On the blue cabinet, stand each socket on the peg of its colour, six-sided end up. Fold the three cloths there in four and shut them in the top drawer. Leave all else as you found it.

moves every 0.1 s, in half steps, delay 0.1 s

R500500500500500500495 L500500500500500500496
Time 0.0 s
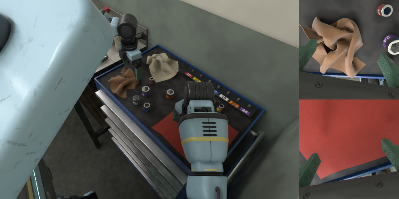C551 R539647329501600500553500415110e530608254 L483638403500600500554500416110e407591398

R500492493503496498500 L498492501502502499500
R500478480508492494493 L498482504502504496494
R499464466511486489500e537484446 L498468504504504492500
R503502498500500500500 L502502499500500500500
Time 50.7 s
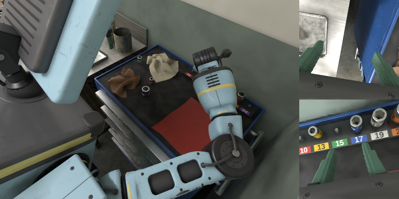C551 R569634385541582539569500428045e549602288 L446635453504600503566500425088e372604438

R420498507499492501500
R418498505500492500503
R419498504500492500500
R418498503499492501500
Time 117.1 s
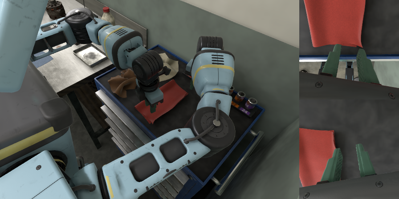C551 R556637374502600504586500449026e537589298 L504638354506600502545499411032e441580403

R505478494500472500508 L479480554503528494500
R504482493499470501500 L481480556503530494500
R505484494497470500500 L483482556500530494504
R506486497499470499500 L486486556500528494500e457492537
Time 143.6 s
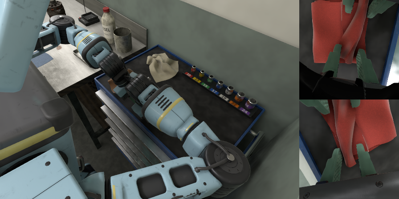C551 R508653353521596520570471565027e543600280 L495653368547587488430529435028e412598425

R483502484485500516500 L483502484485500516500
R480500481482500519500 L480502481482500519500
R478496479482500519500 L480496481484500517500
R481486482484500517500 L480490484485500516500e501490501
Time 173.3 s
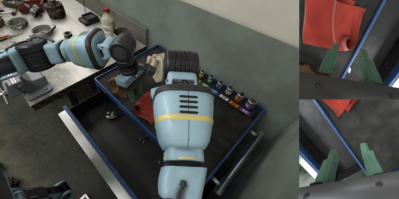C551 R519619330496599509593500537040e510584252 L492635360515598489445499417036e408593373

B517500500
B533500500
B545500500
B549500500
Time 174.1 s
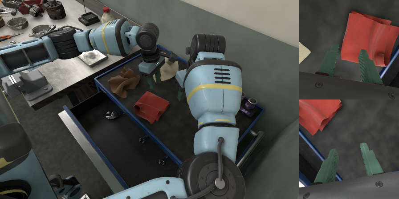C551 R540620350495599509593501537040e530584271 L513636380515598489445499417036e428593392

hold
hold
hold
hold
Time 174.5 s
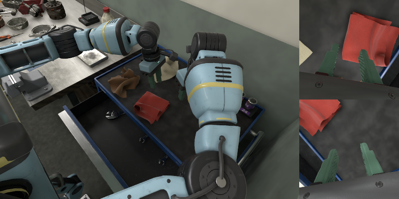C551 R538619349496599510593500537040e530584270 L511635379516598489445499417036e428593392

hold
hold
hold
hold
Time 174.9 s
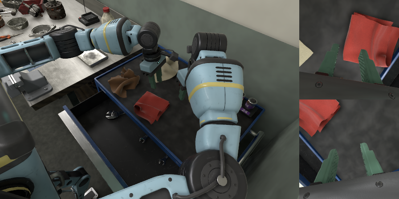C551 R539619349496599509593500537040e530584271 L512635379515598489445499417036e428593392

L501504501
L503514497499500501500
L505528491497500503500
L509548487497500506500
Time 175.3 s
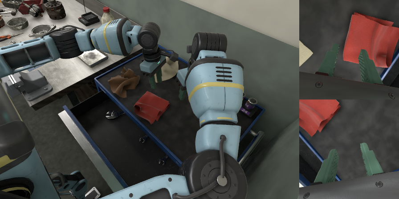C551 R539619349496599509593500537040e530584271 L512637379515598488445498417036e429594390

L512560487497500506500
L512564487496500507500
L508558488495500509500
L504546493497500506500
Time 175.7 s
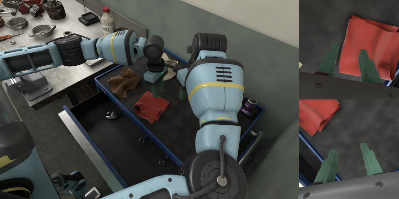C551 R539619349496599509593500537040e530584271 L514650376509598485445492417036e433600383

L501532499
L500520500
L500512500
L500506500
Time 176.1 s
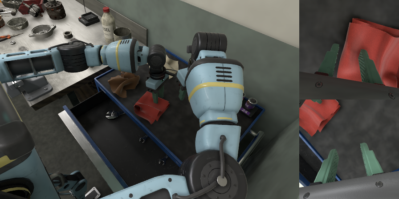C551 R539619349496599509593500537040e530584271 L515657375507598484445491417036e434602382

hold
L500502500
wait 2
L500506500
L500508500500500500495
hold
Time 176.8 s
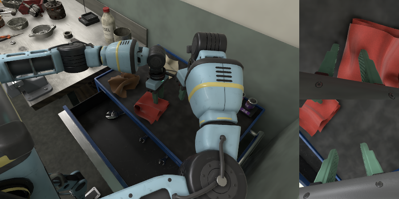C551 R539619349496599509593500537040e530584271 L515657375508599485445492417036e434602382

hold
hold
L500508500499500501495
hold
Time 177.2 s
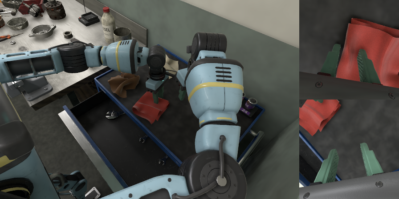C551 R539619349496599509593500537040e530584271 L515657375508599485445491417027e434602382

L500508500500500500494
hold
L500508500500500500495
hold
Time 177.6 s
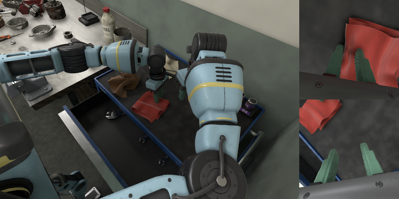C551 R539619349496599509593500537040e530584271 L515657375508598484445491417018e434602381

L501508501500500500495
hold
L500508503500500500495
hold
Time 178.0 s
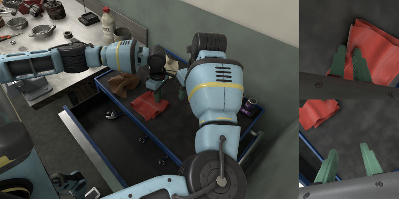C551 R539619349496599509593500537040e530584271 L515657375507598484445491417011e434602381

L499508501500500500494
L499508501500500500494
hold
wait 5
L499504501503500500500
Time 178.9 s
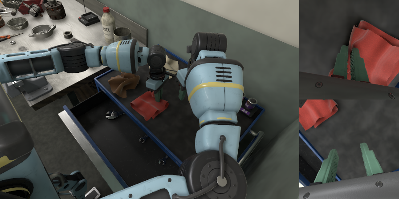C551 R539619349496599509593500537040e530584271 L515657375508598484445491417007e434602381

L497498500
L496490499504500498500
L496480499506500497490
L496472496506500497500
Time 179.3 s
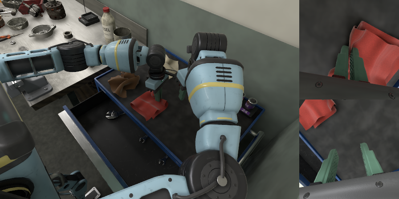C551 R539619349496599509593500537040e530584271 L514654375509599487445494417004e433601384

L497466494504500496500e492480517
L497468494504500496500
L496474496506500497500
L496482496
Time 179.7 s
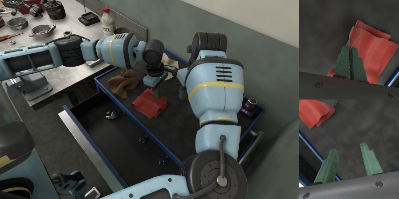C551 R539619349496599509593500537040e530584271 L513647374512599491445499417004e431598387

L499488499
L501494499500500500500
L501498499
hold
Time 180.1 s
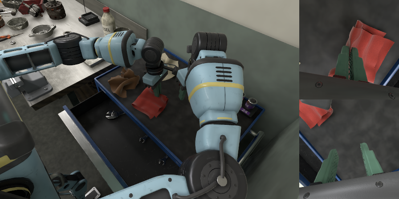C551 R539619349496599509593500537040e530584271 L513645373512599491445500417004e431597387

hold
L496490499
L493480496500498500500
L491468492501496501500
L487458488501496501500
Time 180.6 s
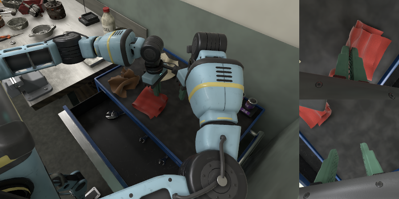C551 R539619349496599509593500537040e530584271 L512642373512599492445500416004e430595388

L483448484501494501500
L477444481500494503500
L474446478500494503500
L474452478502492504500
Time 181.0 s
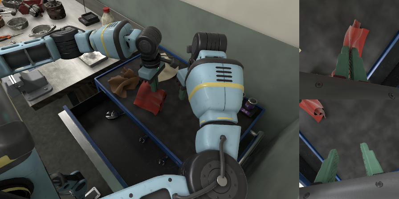C551 R539619349496599509593500537040e530584271 L508630369511599493449500414004e429591391

L472462474499486504500
L471470470496482504500
L469476468495476506500e492490509
L468476464493472507500e493488507
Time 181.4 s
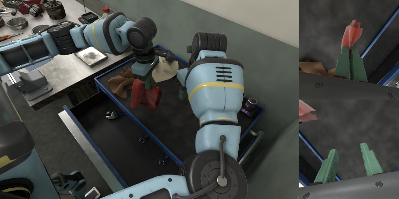C551 R539619349496599509593500537040e530584271 L502622363510599493459498409004e428588392

L466478460492470506500e493484507
L466482457492470506500e492480509
L467484456492470506500e495484506
L470488456492472506500
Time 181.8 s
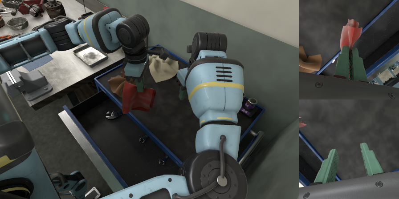C551 R539619349496599509593500537040e530584271 L495618354507599490481491402004e426584394

L472490457492472506500
L473496456492470506500
L476502455490470505500
L479504453490472502500
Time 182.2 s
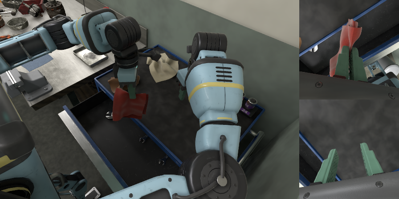C551 R539619349496599509593500537040e530584271 L489616345506599486501486401004e426585394

L483508448489472500500
L484514444487472499500
L488520442487470499500
L491522442490470499500
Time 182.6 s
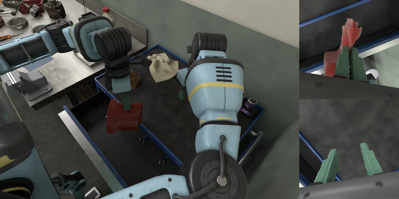C551 R539619349496599509593500537040e530584271 L485618332510597478525477406004e427590393

L495526444490472499500
L501528446487472499500
L507530452487472499500
L511530459490474499500
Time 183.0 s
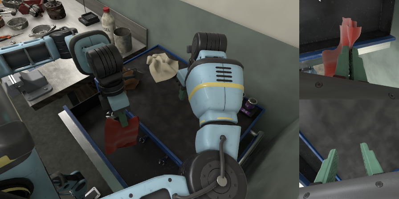C551 R539619349496599509593500537040e530584271 L485624320516595473545469416004e429595390

L519534465493480499500e509516484
L522538468494486497500
L523544470497488497500
L523550470497490497500
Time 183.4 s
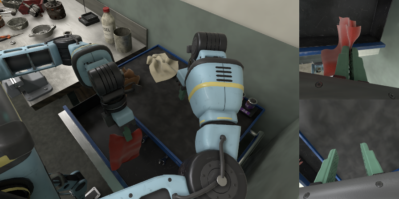C551 R539619349496599509593500537040e530584271 L488631313521594471555465424004e431598387

L523552470497490497500
L523554472497490497500
L522552477497492497500
L519544480499494499500
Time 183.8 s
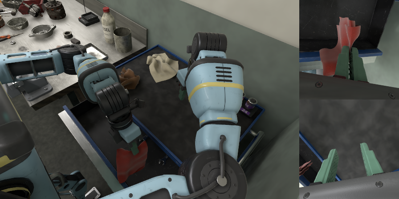C551 R539619349496599509593500537040e530584271 L493643306524593471560463429004e433605381

L514532485499494499500
L508522488
L504512496
hold
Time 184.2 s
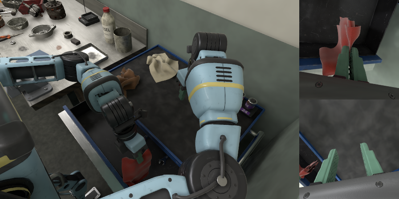C551 R539619349496599509593500537040e530584271 L496650303526592471562461432004e434609377

hold
R500500500 L500500500
hold
hold
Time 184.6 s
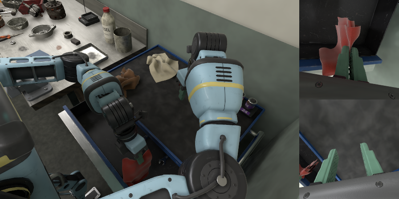C551 R539619349496599509593500537040e530584271 L496651303526592471562461432004e434610377

hold
L501498501
L504498504
L507496510
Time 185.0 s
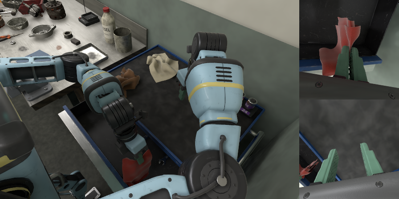C551 R539619349496599509593500537040e530584271 L497651303526592471562461432004e434610377

L510494512
L512494514
L512496514500498500500
L510496510
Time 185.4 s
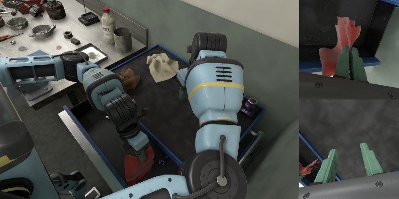C551 R539619349496599509593500537040e530584271 L499649305526592471562461432004e434609378

L506496505
L503498503
hold
hold
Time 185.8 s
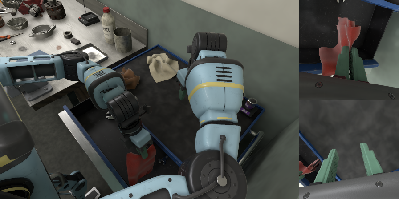C551 R539619349496599509593500537040e530584271 L500649307526592472563461432004e434608378

hold
hold
hold
hold
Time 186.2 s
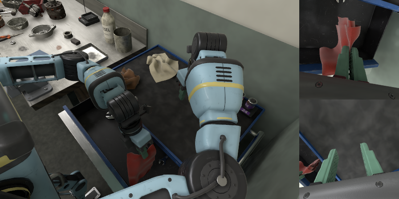C551 R539619349496599509593500537040e530584271 L500649307526592472563461432004e434608378

hold
L505502494
L511506488
L512510484
L515514484
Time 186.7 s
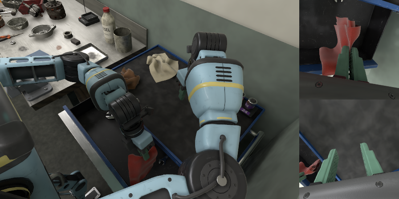C551 R539619349496599509593500537040e530584271 L502650305526592471563461432004e435609376

L511522488e507502487
L504530496
L495536506
L486542517
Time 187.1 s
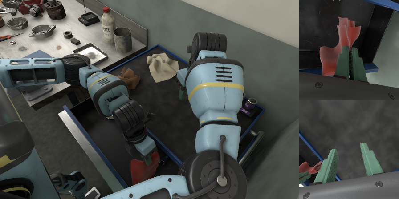C551 R539619349496599509593500537040e530584271 L503655303526592472563461432004e436610374

L479540522
L477536525
L477534525
L477532525
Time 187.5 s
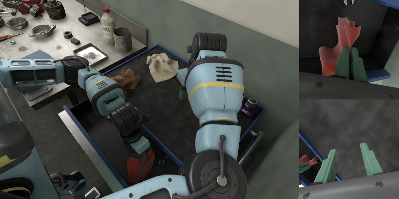C551 R539619349496599509593500537040e530584271 L498665309526592472563461432004e430616380

L475532526
L474534528
L474532528
L474530525e474510525
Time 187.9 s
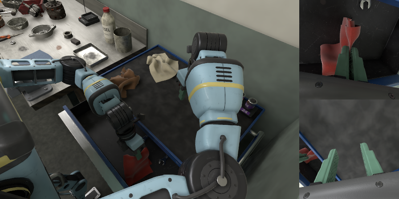C551 R539619349496599509593500537040e530584271 L492672315526592472563461432004e424621385

L474532525
L474532528
L474530528
L473528526
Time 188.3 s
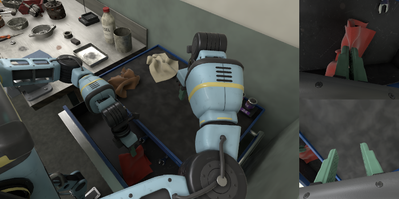C551 R539619349496599509593500537040e530584271 L487679320526592472563461432004e418623390

L473528526
L471528528
L471526528
L473524526
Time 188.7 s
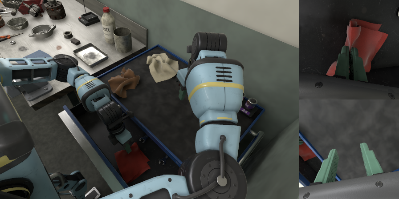C551 R539619349496599509593500537040e530584271 L480685326526592472563461432004e411626395

L475522523e474502519
L478518518
L486512515
L489508509
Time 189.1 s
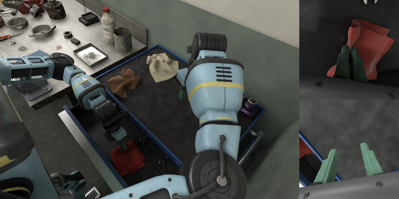C551 R539619349496599509593500537040e530584271 L476689331526592472563461432004e406627398

L493504504
hold
hold
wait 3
L500500500500500500510
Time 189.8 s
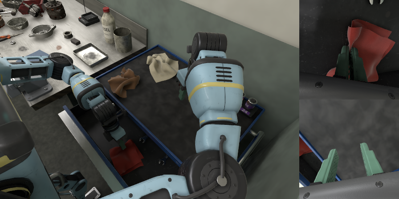C551 R539619349496599509593500537040e530584271 L475689331526592472563461432004e405627399

L500500500500500500506
L500500500500500500507
hold
hold
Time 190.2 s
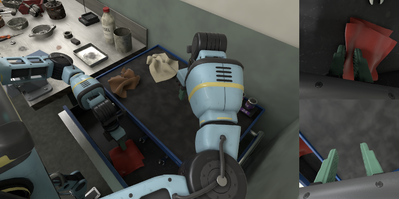C551 R539619349496599509593500537040e530584271 L475689331526592472563461432020e405627399

hold
L500500500500500500510
hold
hold
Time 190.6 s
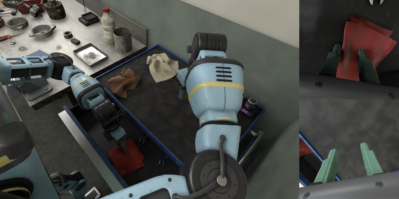C551 R539619349496599509593500537040e530584271 L475689331526592472563461432030e405627399

hold
L497490503
L495478506
L493464510
L489450512501500501500
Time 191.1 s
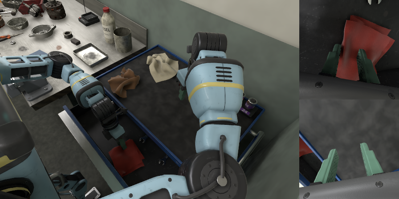C551 R539619349496599509593500537040e530584271 L474685332526592472563461432030e404625401

L488436513506500505500
L486426515509500508500e517446516
L488418516512500511500
L486418517512500511500
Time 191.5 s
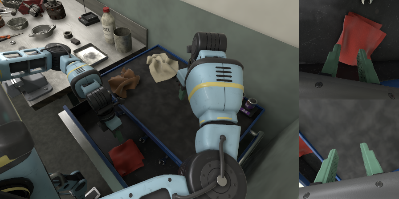C551 R539619349496599509593500537040e530584271 L471669336521595477565469430030e407614404

L484422520512504508500
L484428526510510507503
L486430536510512504500
L489430547511514502503
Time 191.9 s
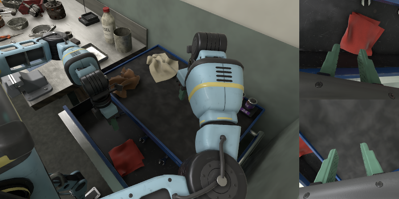C551 R539619349496599509593500537040e530584271 L468652342516597484562477424033e408603407

L489432556510516501500
L492434561510516501500e472446524
L494438568510516501500
L495442572510516501504
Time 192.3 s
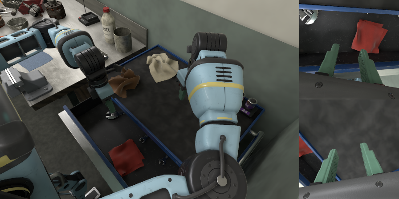C551 R539619349496599509593500537040e530584271 L466637355514598490552484416036e402592412

L494448574510516501500
L492452575510516501500
L491458574508516500500
L491466574507518501500
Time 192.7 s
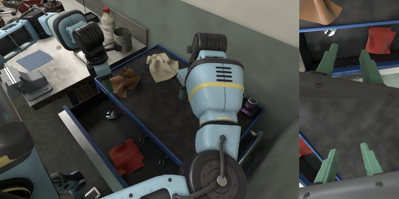C551 R539619349496599509593500537040e530584271 L464626372513599495541490409040e394586416

L492468575509520503500
L493470578509520503500
L491474580509520503500
L491478580507518501500
